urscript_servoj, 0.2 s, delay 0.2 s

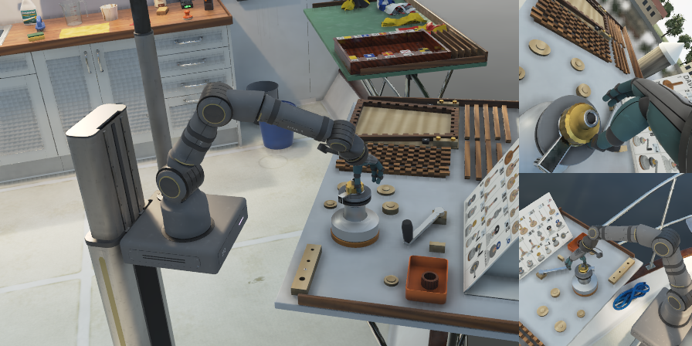R joints 10 24 20 91 28 44 -65, 539 139 159, 0 0 -100, 57 82 0, 60, tips 5 5 104, 18 77 105, 4 78 105. Torso joints 575. Base. Camera 727 -1302 1003, -28 83 -48, 96 28 -8
servoj([0.1766, 0.4253, 0.3515, 1.5881, 0.4851, 0.7652, -1.1423])
rq_move(64)
set_thumb([0.005, 0.005, 0.104])
set_index([0.018, 0.077, 0.105])
set_middle([0.004, 0.078, 0.105])
set_torso([0.575])
set_base([0.000, 0.000, 0.0000])

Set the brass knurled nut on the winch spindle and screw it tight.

servoj([0.2360, 0.3178, 0.3769, 1.7404, 0.5516, 0.7440, -1.2120])
rq_move(67)
set_thumb([0.012, 0.003, 0.104])
set_index([0.018, 0.074, 0.105])
set_middle([0.004, 0.075, 0.105])
set_base([0.000, 0.000, 0.0004])
